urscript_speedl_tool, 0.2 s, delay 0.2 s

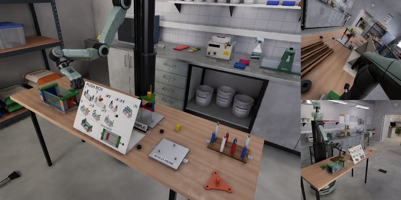R -475 581 1144, 4 100 -1, 84 -4 -54, 63, tips 20 -1 149, 20 111 150, 8 52 90, -13 48 80. Base. Camera 734, 1 49 87, 100 -2 0

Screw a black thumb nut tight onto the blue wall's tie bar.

speedl(in_tool([0.140, 0.199, 0.026, 0.00, 0.00, -0.08]), a=5)
rq_move(168)
set_thumb([0.000, 0.034, 0.000])
set_index([0.000, -0.037, 0.000])
set_middle([0.000, 0.000, 0.000])
set_ring([0.000, 0.000, 0.000])
set_base([0.000, 0.000, 0.00])
